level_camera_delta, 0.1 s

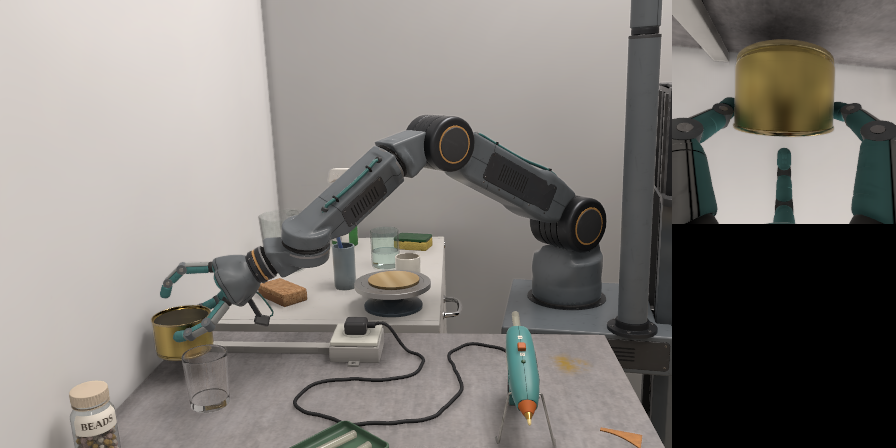R -297 396 1073, -91 42 -5, -16 -45 -88, 90, tips 0 -63 146, 50 34 147, -31 18 145. Camera 1269, -2 24 97, 100 6 0

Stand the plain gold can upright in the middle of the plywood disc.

R534452512500507500485t500511500i490485500m500500500
